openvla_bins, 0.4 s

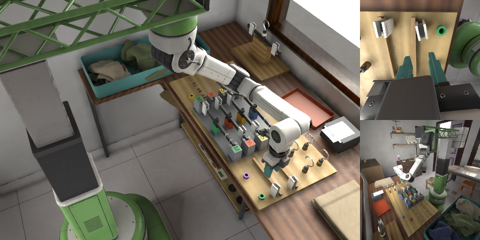R 343 189 1306, 1 66 75, -79 46 -40, 34. Base. Camera 1223, -2 -66 -75

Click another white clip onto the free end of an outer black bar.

139 152 114 128 125 123 92 128 128 128
